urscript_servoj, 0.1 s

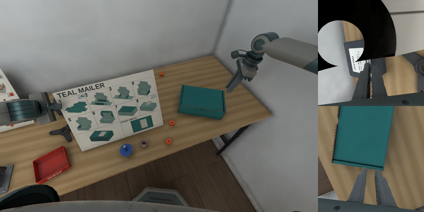R joints 84 45 -94 81 93 -76 -50, 688 -316 936, 1 14 -99, 100 -10 0, 19. L joints 85 86 -121 123 20 -51 4, 521 554 895, 61 23 -76, -69 -32 -65, 5. Torso joints 771. Base. Head 5 53. Camera 128 7 1487, 60 5 -80, 9 -100 0
servoj([1.4595, 0.7886, -1.6372, 1.4089, 1.6226, -1.3227, -0.8695]) # right
rq_move(217) # right
servoj([1.4917, 1.5050, -2.1080, 2.1416, 0.3531, -0.8898, 0.0765]) # left
rq_move(246) # left
set_torso([0.771])
set_base([0.000, 0.000, 0.0000])
set_head([0.0889, 0.9266])

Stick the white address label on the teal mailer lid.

servoj([1.4596, 0.7875, -1.6373, 1.4076, 1.6229, -1.3233, -0.8698]) # right
servoj([1.4907, 1.5050, -2.1105, 2.1391, 0.3681, -0.8823, 0.0714]) # left
rq_move(245) # left
